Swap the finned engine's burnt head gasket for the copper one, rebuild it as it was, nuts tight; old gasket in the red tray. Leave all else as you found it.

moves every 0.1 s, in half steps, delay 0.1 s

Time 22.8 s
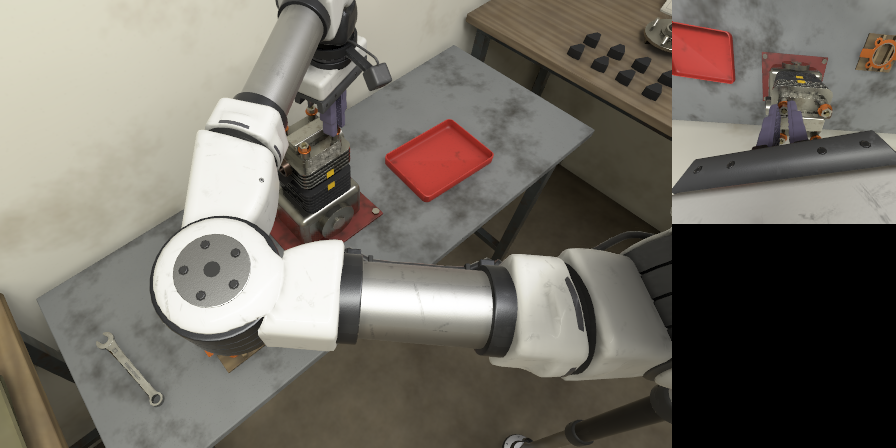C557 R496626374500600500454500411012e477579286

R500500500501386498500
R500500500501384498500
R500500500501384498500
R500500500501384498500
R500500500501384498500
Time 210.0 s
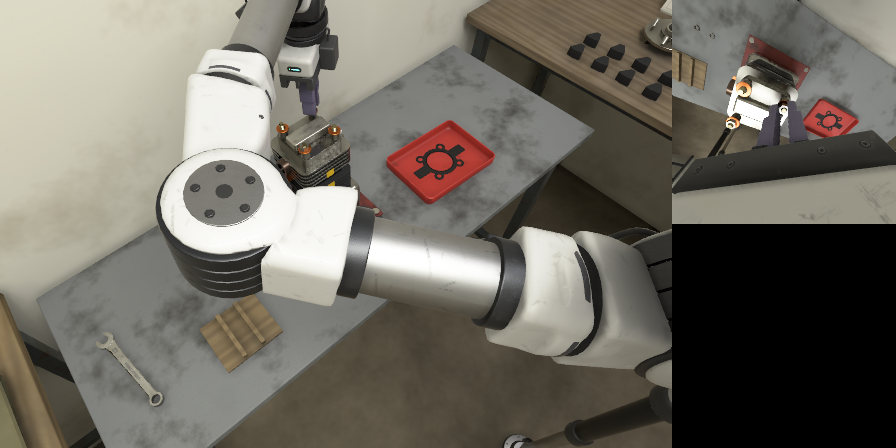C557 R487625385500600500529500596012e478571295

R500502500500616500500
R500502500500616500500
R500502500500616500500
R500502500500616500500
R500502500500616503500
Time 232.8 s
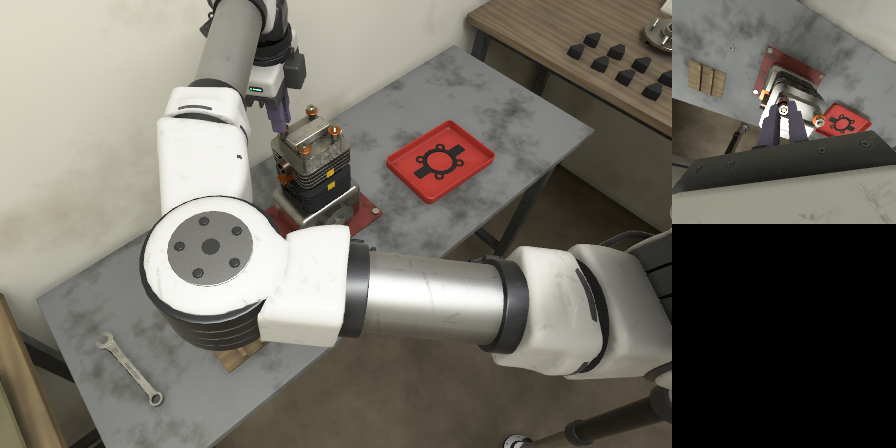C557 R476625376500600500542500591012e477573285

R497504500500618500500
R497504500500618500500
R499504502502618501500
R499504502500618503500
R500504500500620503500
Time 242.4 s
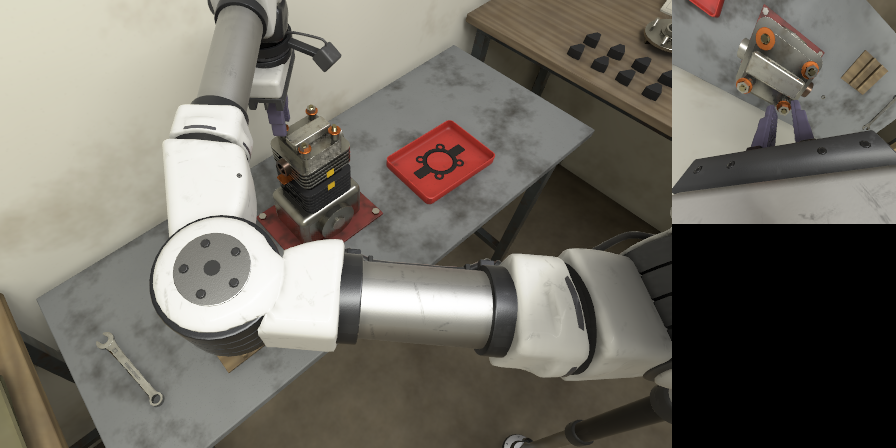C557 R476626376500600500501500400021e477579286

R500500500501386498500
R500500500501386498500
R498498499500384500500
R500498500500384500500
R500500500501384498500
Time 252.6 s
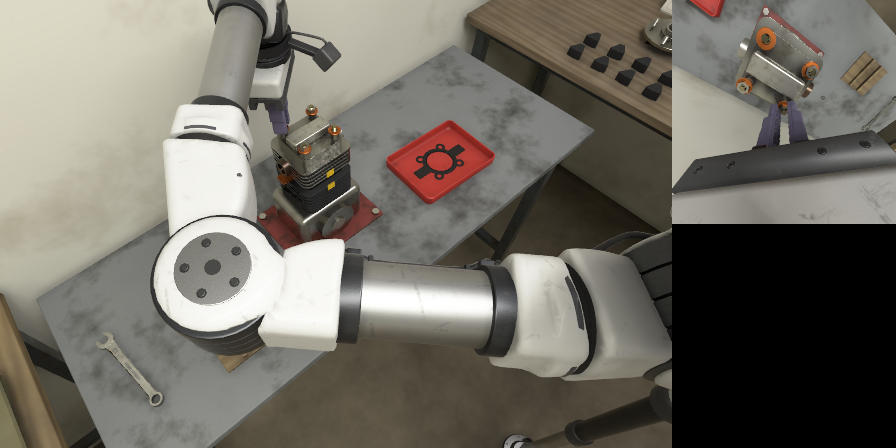C557 R476626376500600500482500402012e477579286

R498502499499608502500
R498502499499590502500
R500502500500568500500
R500502500500538500500
hold
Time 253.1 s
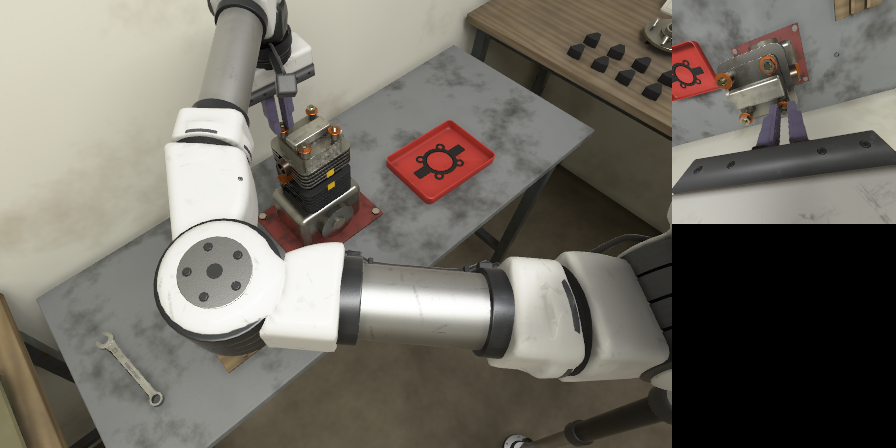C557 R476626376500600500413500450012e477581286

hold
R500502500500502500500
hold
hold
R500502500500500500510
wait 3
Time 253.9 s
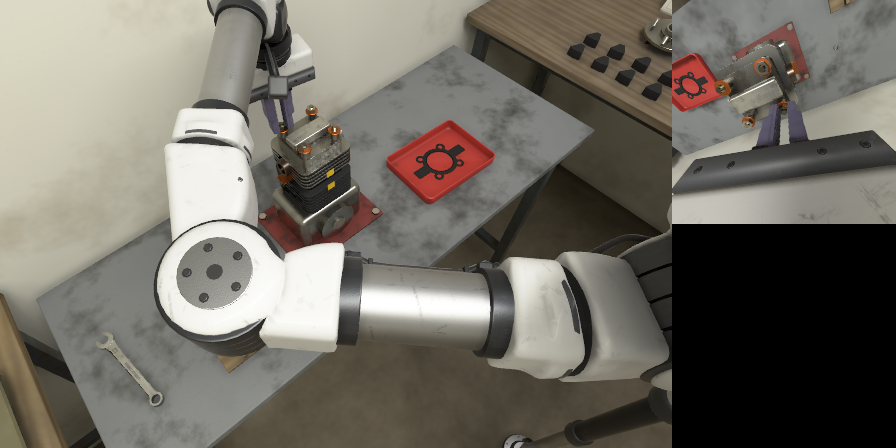C557 R476626376500600500412500453012e477581286

hold
hold
R498486499
R498462499500498500500
R481450485500482500503
R452460461500458500500e503454461
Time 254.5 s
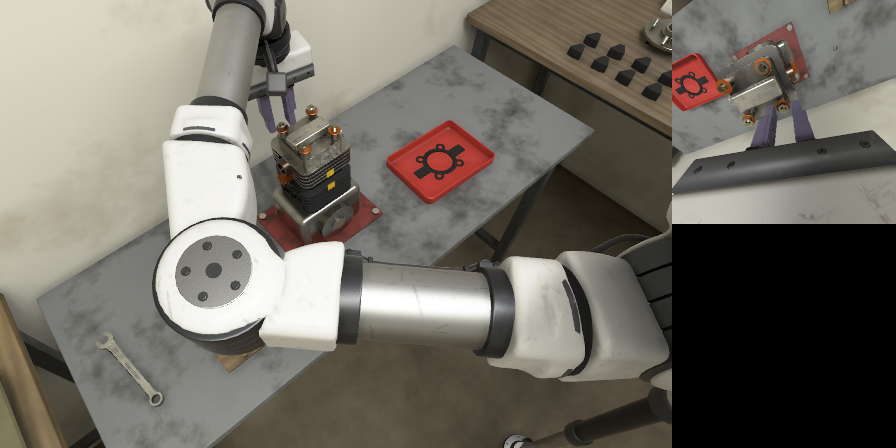C557 R475622376500600500412500452022e477577286

R424480438500436500500e504458441
R411492428500424500500
R411508428500418500500
R414522431500414500500
R424542438500410500500
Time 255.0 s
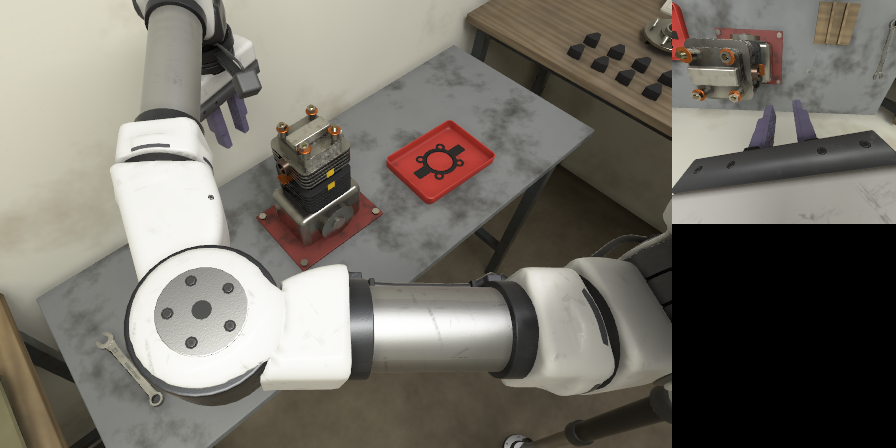C557 R456619360500600500455500411025e478572272

R438562450500406500500
R458584469500408500500
R475602483500412500500
R491614492500416500500
R495618496500418500500
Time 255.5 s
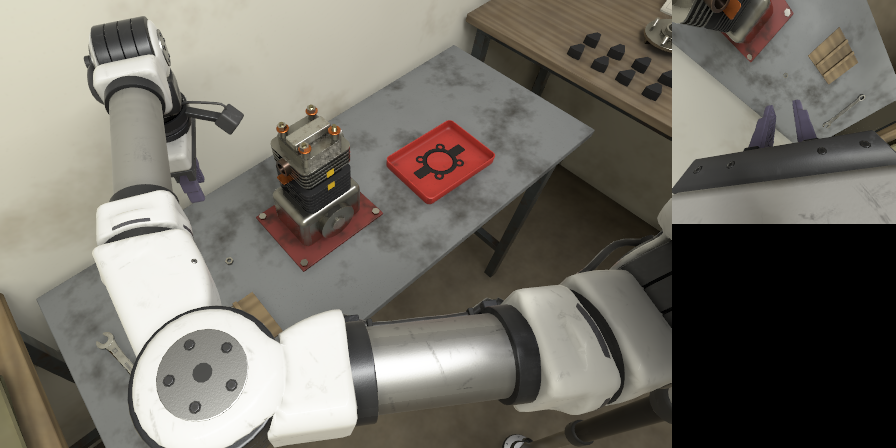C557 R444638351500600500532500405025e478582267

R498616499502420501500
R500616500502420501500
R500614500500424500500e504566508
R500608500500428500500
R500590500500440500500
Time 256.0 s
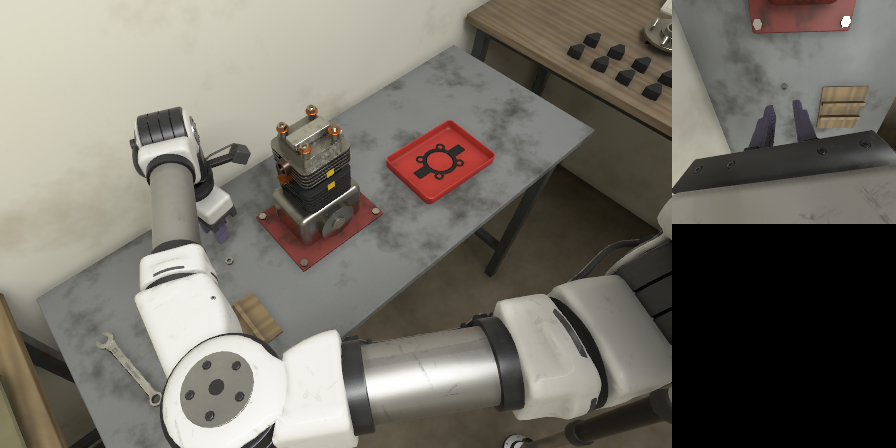C557 R444668350500600499585499447025e478597268

R500562500502458501500
R500532500502476501500
R500512500
R500502500500498500500
hold
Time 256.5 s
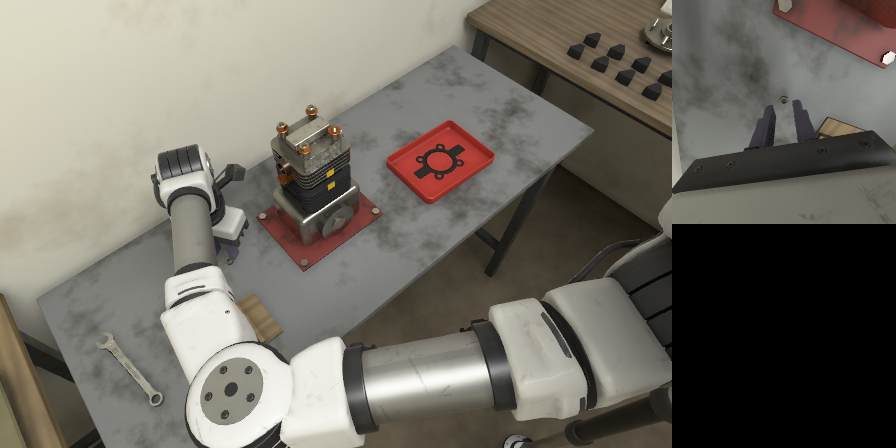C557 R444679350500600500596500472025e479602269

R500500500
R500502500
R498514499
R498526499
R500530500
R500524500
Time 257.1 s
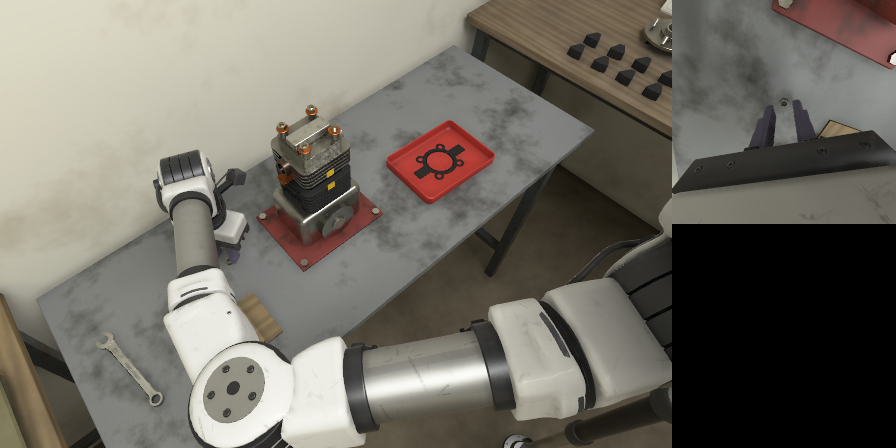C557 R444683350500600500596500472025e479604269

R500520500
R498516499
R500510500
R500504500
hold
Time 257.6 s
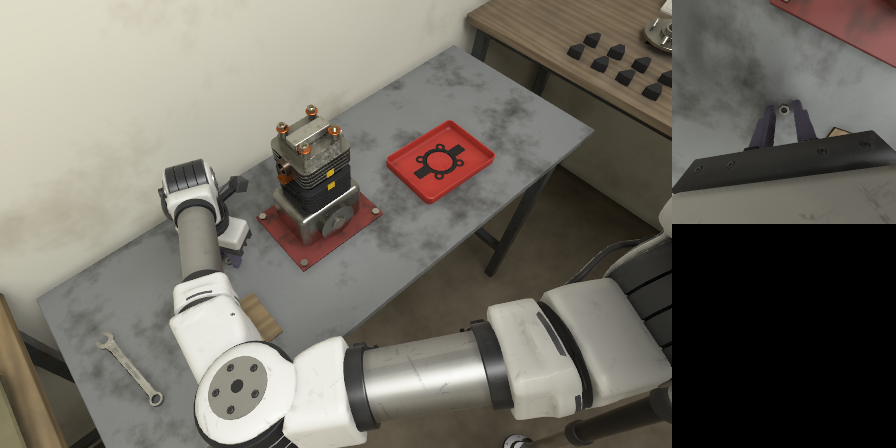C557 R444687350500600500596500472025e480606270

R500500500500498500475
hold
R500500500500500500500
hold
hold
hold
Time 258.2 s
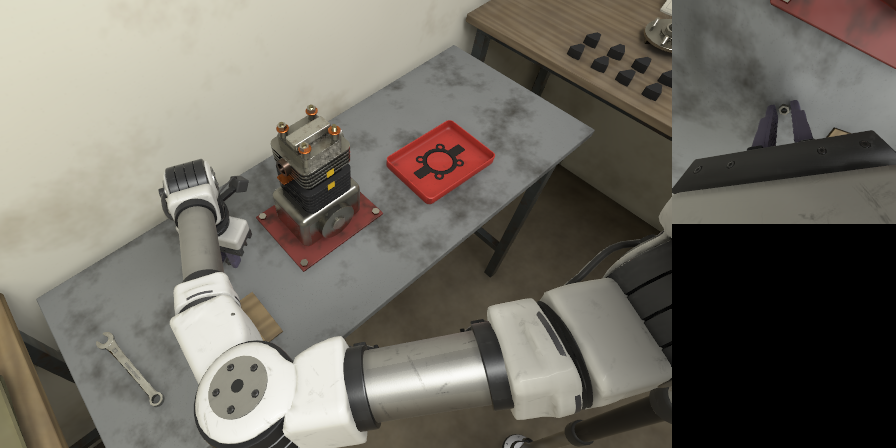C557 R444687350500600500596500472013e480606270

hold
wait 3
R500480500
R500456500500496500500
R500428500500482500500
R500410500500468500500
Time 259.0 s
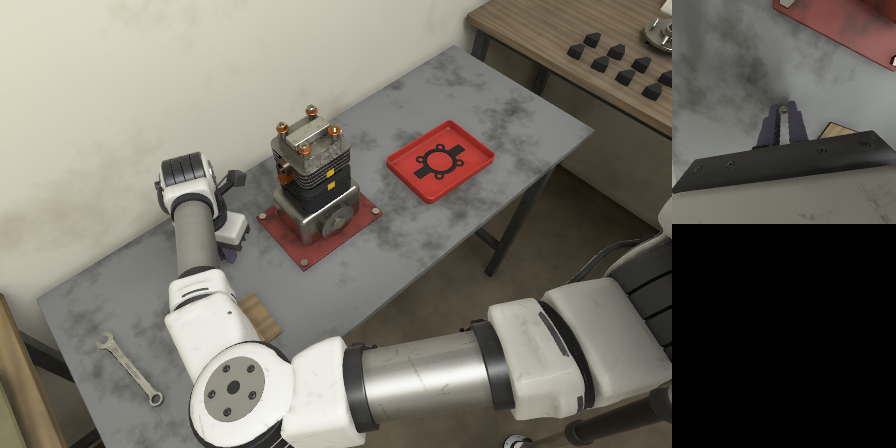C557 R444681350500600500597500474012e479604269

R501394498500458500500e494456488
R502386501501452498500e496456489
R502384501501450498500
R500384500498450499500
R500384500498450499500
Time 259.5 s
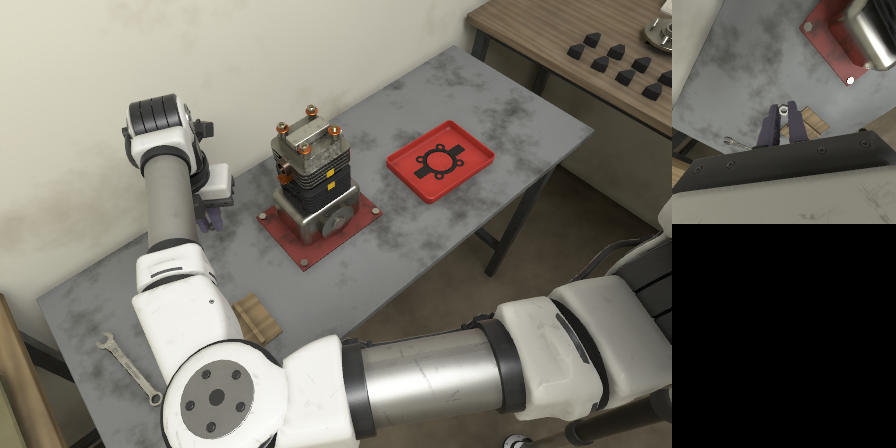C557 R444651350500600500598500517012e478589266

R503382503501450498500
R512384504501446498500
R525390510500442500500
R549406522500438500500
R573428533500436500500
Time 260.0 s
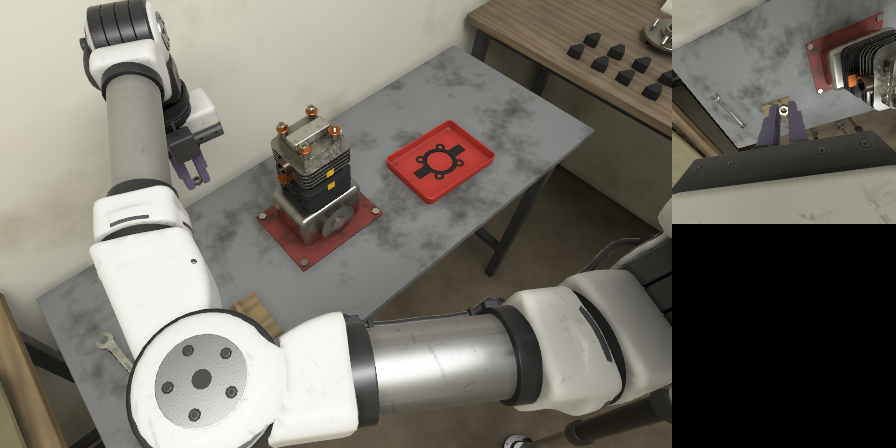C557 R447625352499600500582500557012e478577266

R591458543500438497500
R602480549500442497500
R606496550500446497500e498492532
R608500548500450500500e497496539
R608502548501450498500e499490543
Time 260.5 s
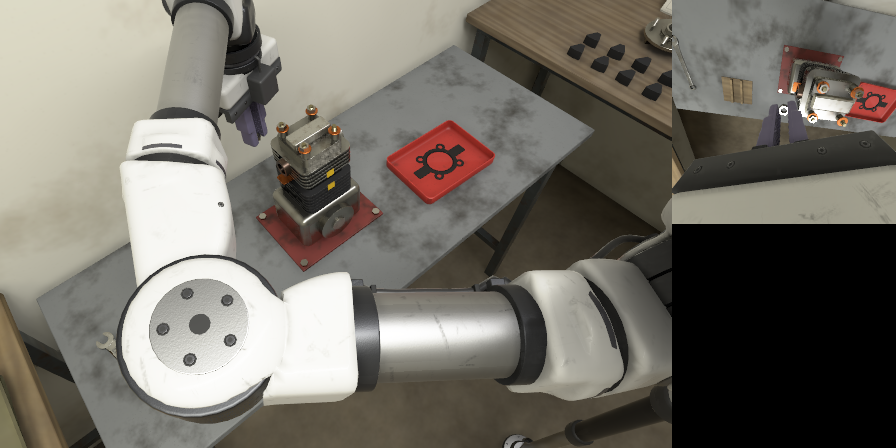C557 R471617363500600500543500590012e478570272

R606502547501450498500e501484547
R594506543501456498500
R578510534501464498500
R549522522500476497500
R522532510498488499500
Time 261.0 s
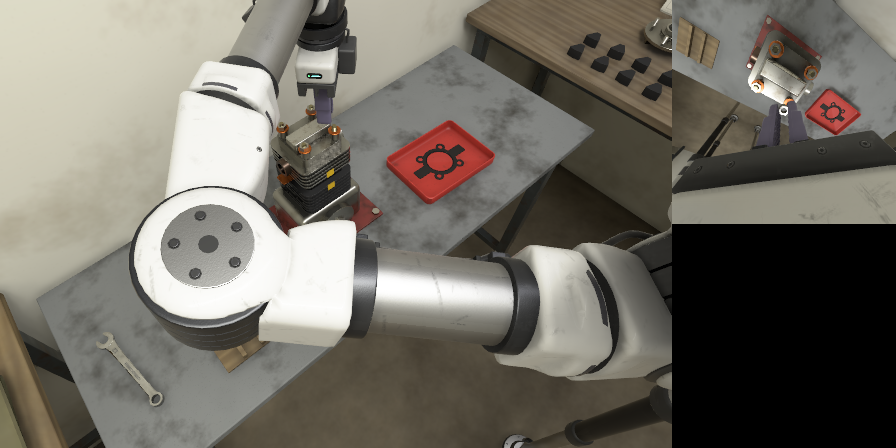C557 R495619373500600500507500600012e478567284

R505530504500496500500
R502524501
R500518500
R500516500
hold
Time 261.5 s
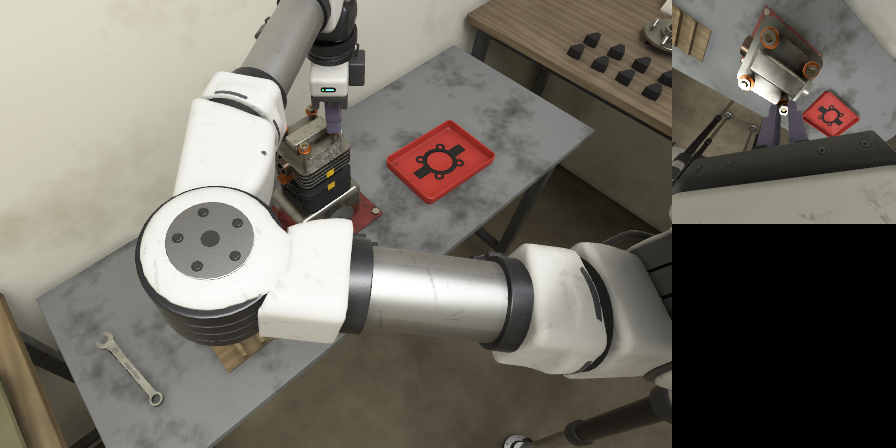C557 R496625374500600500505500600012e478569285

hold
R500504500500546500500
R500504500500592500500
R500504500500616500500
R500504500500618500500
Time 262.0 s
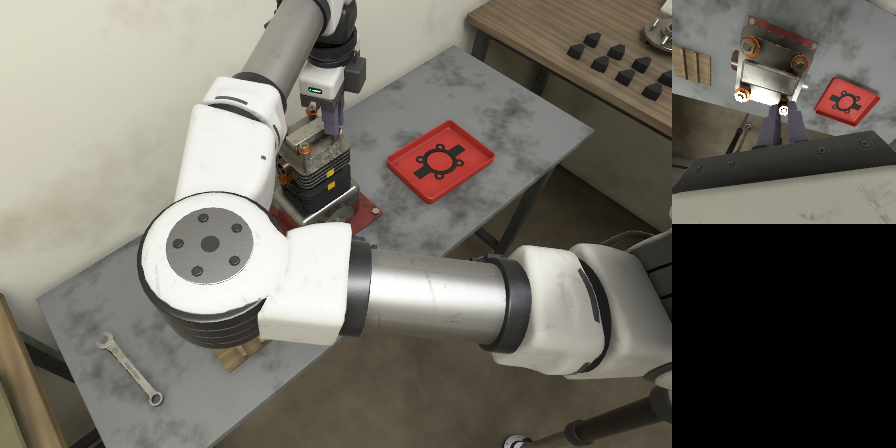C557 R496625374500600500543500590012e477571285

R500504500500620500500e497522503
R500504500499620502500
R500504500499618502500
R502504501500618500500
R500504500500620500500
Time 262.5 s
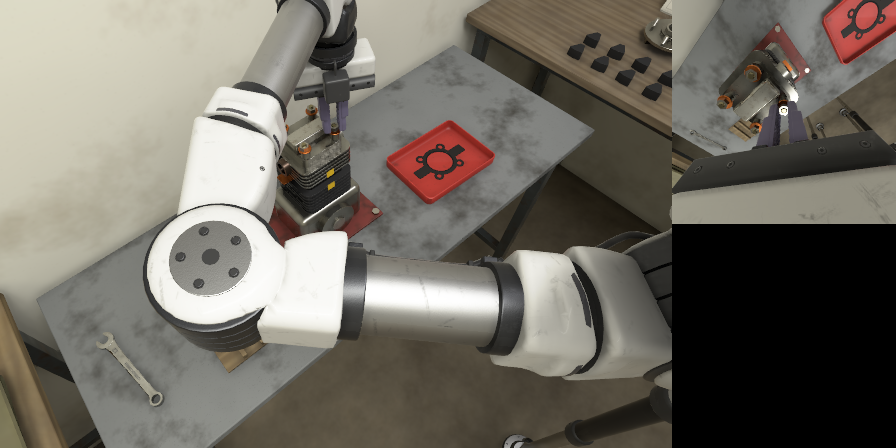C557 R496625374500600500599500511012e477575285

R500504500500620500500
R500506500499620502500e499518504
R500506500499618502500
R502506501500618500500
R500506500500620500500
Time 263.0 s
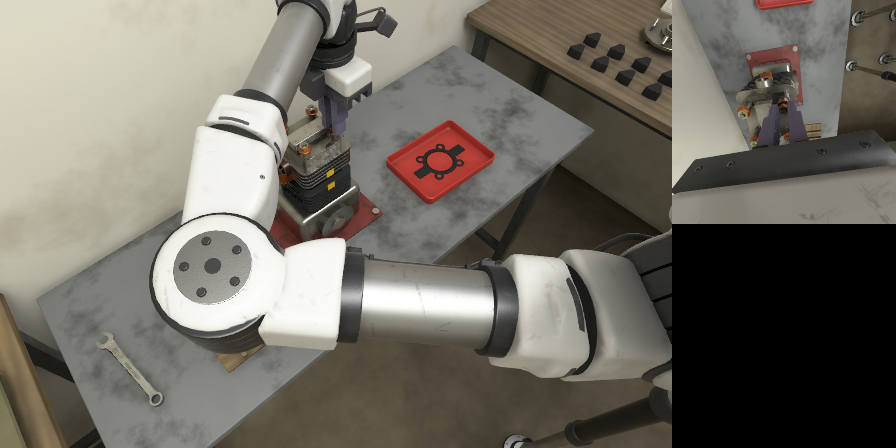C557 R496625374500600500561500421012e477578286

R500506500500620500500
R500506500500620500500
R500506500499618502500
R500506500499620502500
R502504501500620500500e500496500
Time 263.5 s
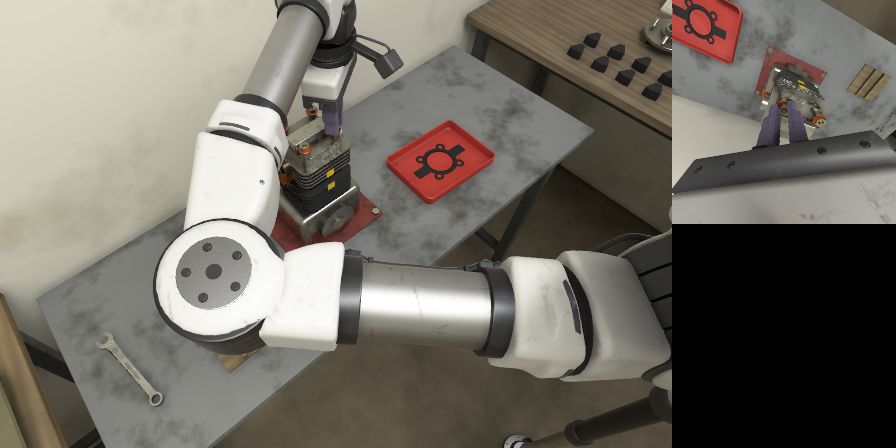C557 R496625374500600500455500411012e477580286

R500504500500620500500e501482496
R500504500500618500500
R500504500499610502510
R500504500499574502509
hold
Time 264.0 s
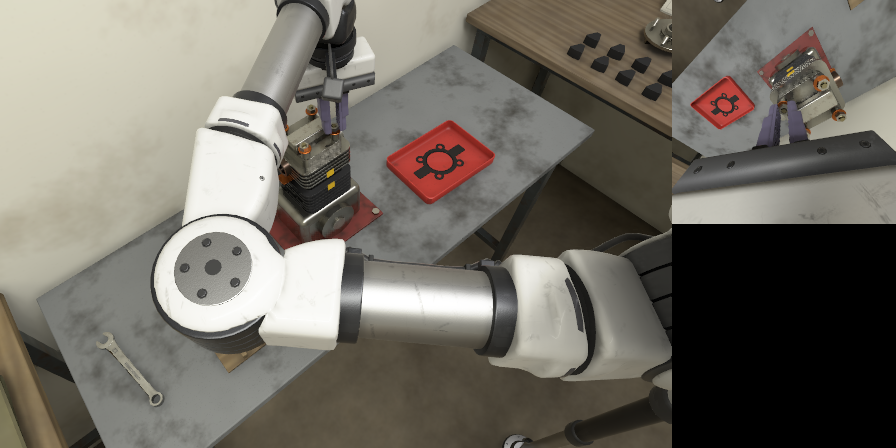C557 R496625374500600500402500482012e477579286

R500504500500506500500
hold
R500500500
R500500500500492500500
R500500500500456500500
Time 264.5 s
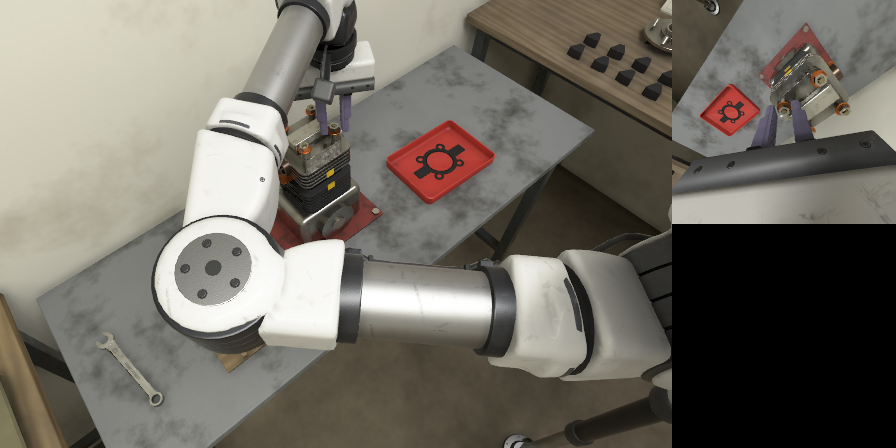C557 R496626374500600500401500484021e477579286

R500500500500414500500
R500498500501390498500
R500500500501384498500
R500500500500384500500
R500500500500384500500
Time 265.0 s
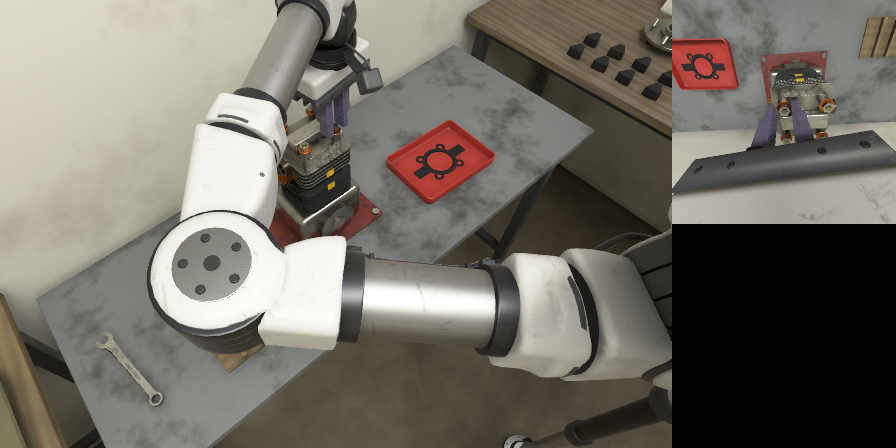C557 R496626374500600500450500413021e477576286

R500498500501386498500e501490498
R500500500501384498500
R500500500501384498500
R500500500500384500500
R500500500500386500500
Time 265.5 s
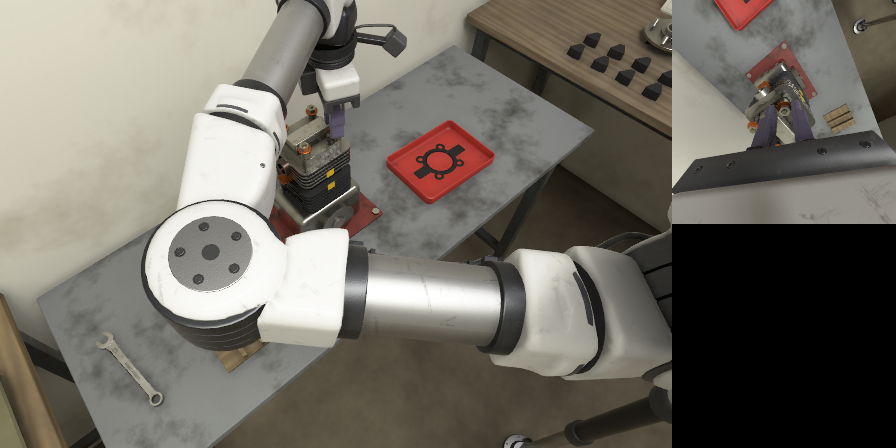C557 R496626374500600500538500407021e477573285

R500500500501386498500e502490501
R500498500501384498500
R500500500501384498500
R500500500500384500500
R500500500501384498500
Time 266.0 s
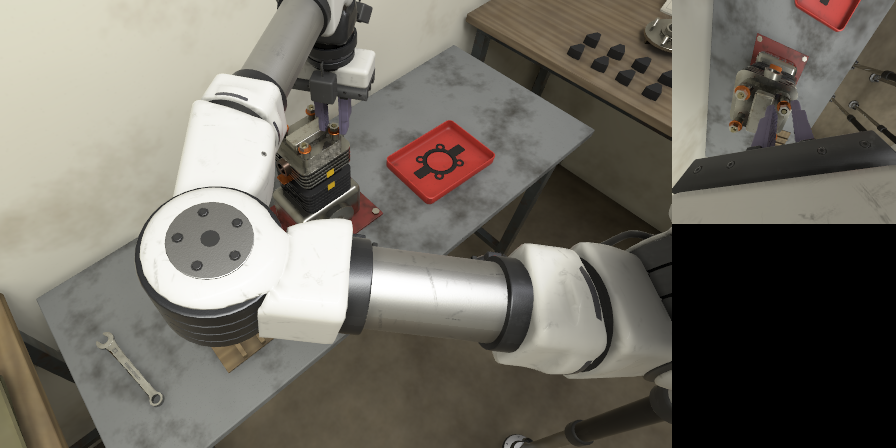C557 R496626374500600500598500482021e478569285

R500498500501384498500
R500500500501386498500
R500500500498386499500
R500500500500384500500
R502498501500384500500e504480501
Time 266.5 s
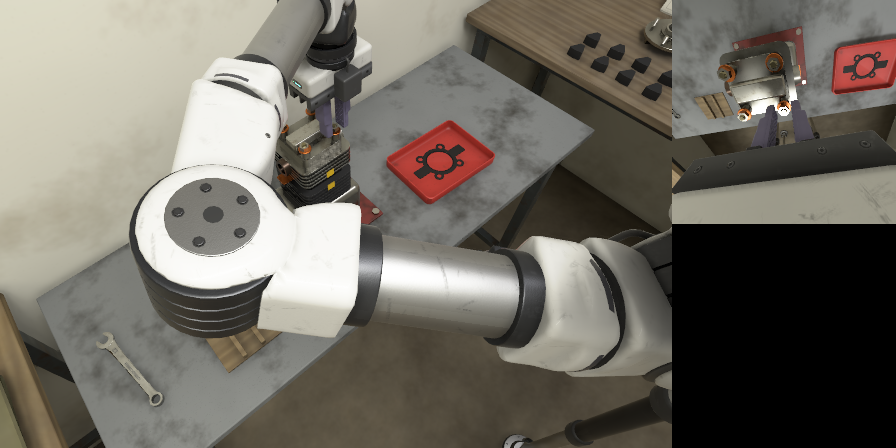C557 R496626374500600500560500580021e479562285

R500498500501384498500
R499498502501384498500
R500500500500384500500
R502500501500386500500
R500500500501394498479
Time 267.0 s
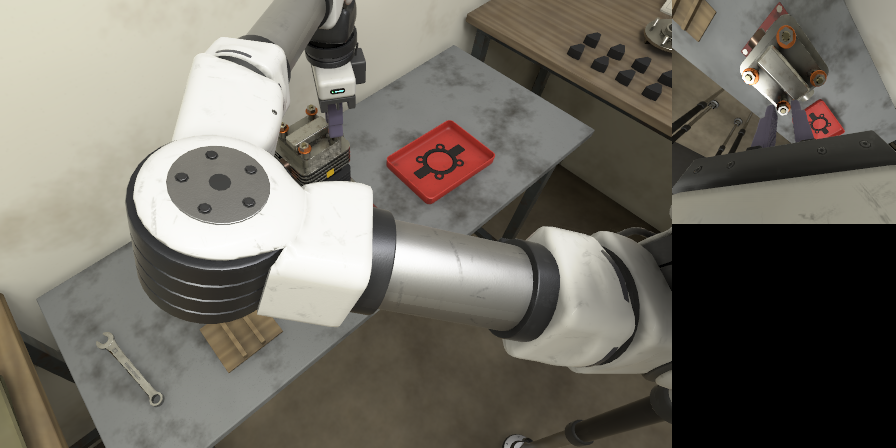C557 R496626374500600500474500596021e481557285

R500500500501430498500
R501500498500470500500
hold
R499500502500500500500
hold
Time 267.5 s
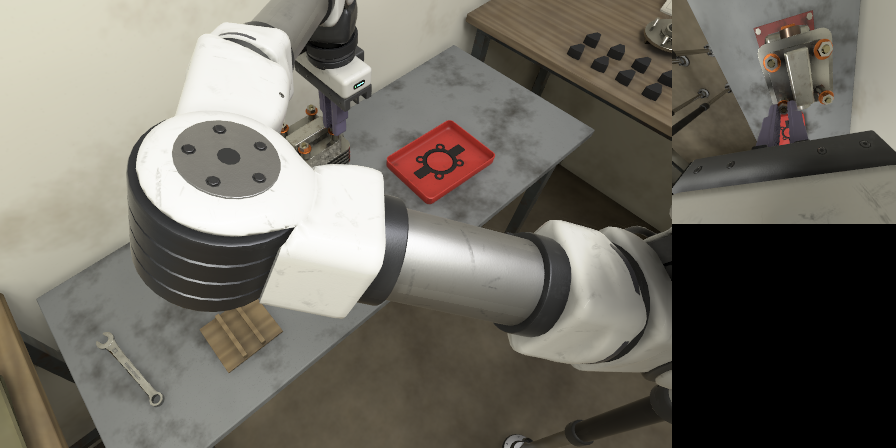C557 R496626374500600500437500578012e482553285

R499500502500508500500
R500500500500546500500
R500500500500586500500
R499500502500610500500
R499500502499614502500
R499500502500616503500e490534500
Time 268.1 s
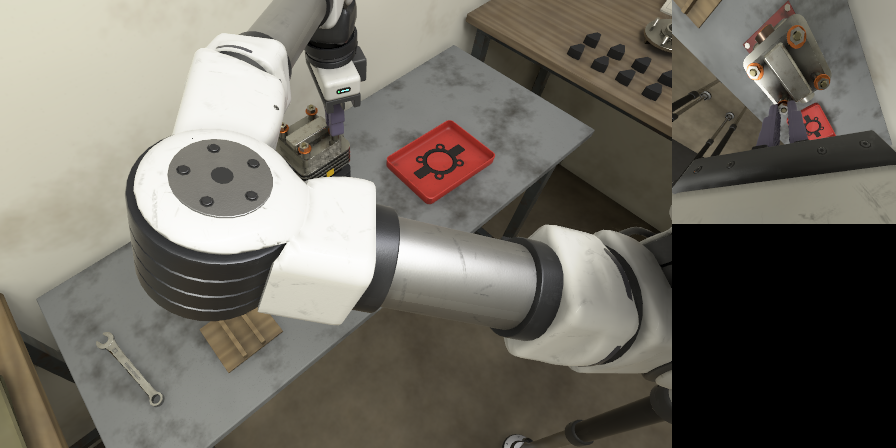C557 R496626374500600500491500600012e480558285

R499500502502616501500
R499500502500616500500
R499500502502616501500
R499500502502616501500
R500500503502616501500
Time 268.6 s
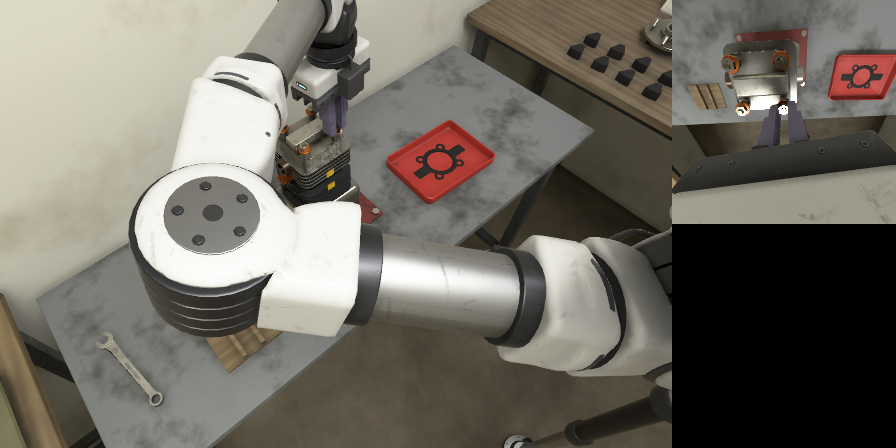C557 R496626373500600500579500561012e478565285

R500500503500616500500
R500500503500616500500
R500500503502616501500
R500500503502616501500
R500500503502616501500
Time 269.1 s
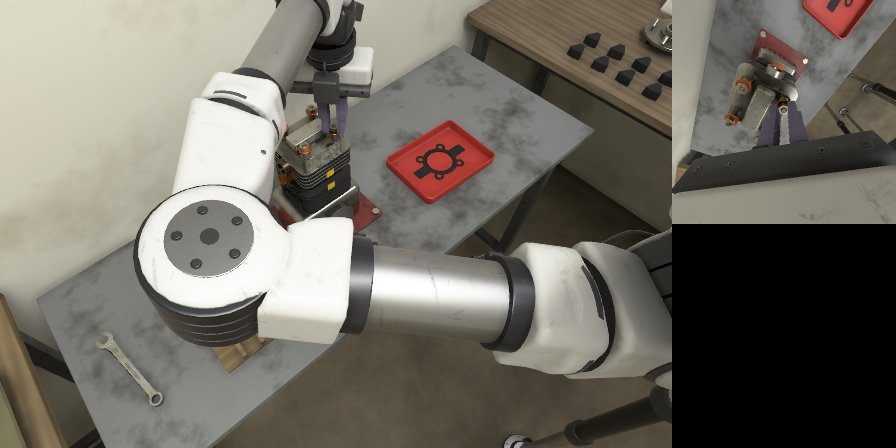C557 R496626373500600500594500466012e478570285

R500500503500616500500
R503500503500616500500
R503500503502616501500
R503500503502616501500e497524503
R502500501500618500500
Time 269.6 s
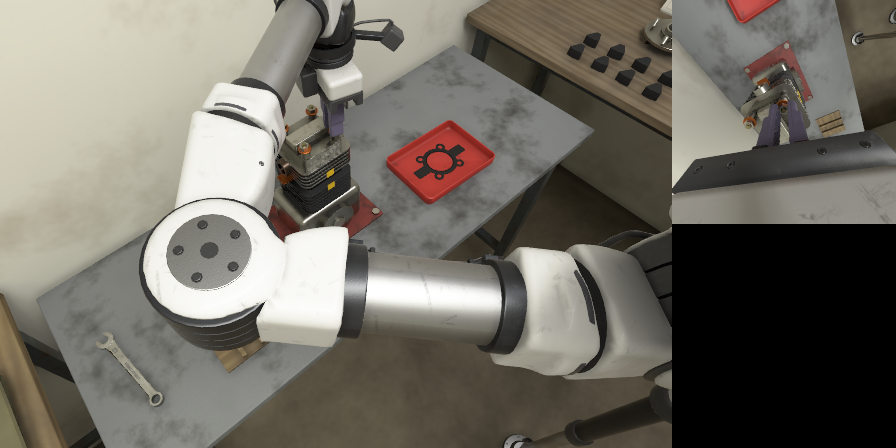C557 R496626374500600500522500402012e477574285

R502500501500618500500
R503500500500616500500
R503500500500616500500
R503500500500616500500
R503500500500616500500
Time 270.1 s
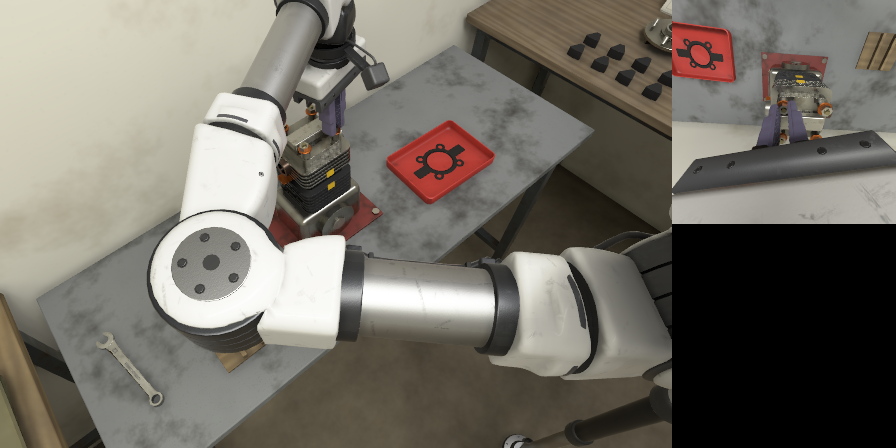C557 R496626374500600500436500423012e477577286

R501500498502608501510
R501500498502572501509
hold
hold
hold
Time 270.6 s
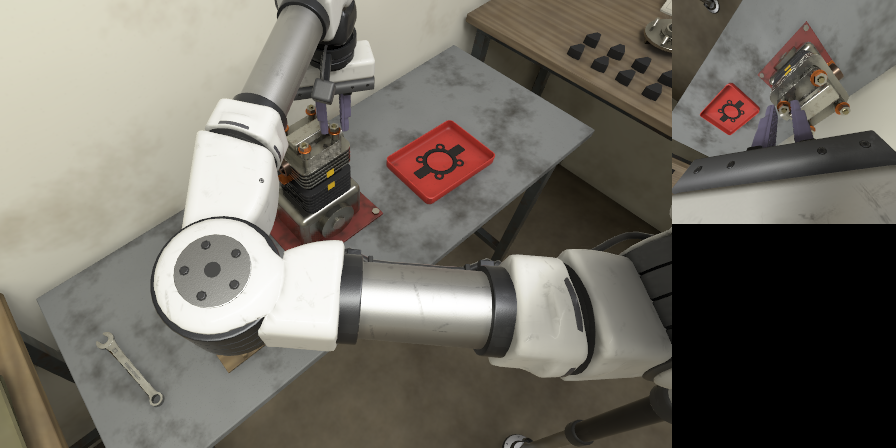C557 R496626374500600500401500485022e477579286

hold
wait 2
R500500500498456499500
R500500500498412499500
R500500500500386500500
R500500500500384500500e500496497
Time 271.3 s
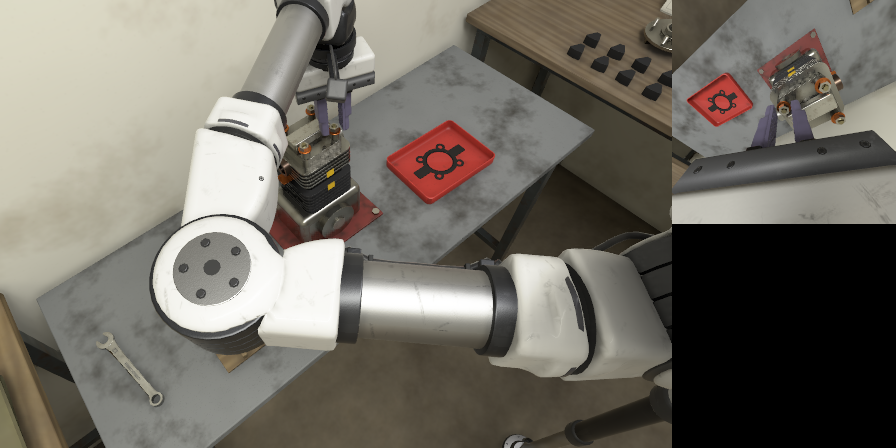C557 R496626374500600500414500448021e477577286

R500502500500384500500
R502502501501386498500
R500500500501384498500
R500498500501384498500
R500498500498384499500
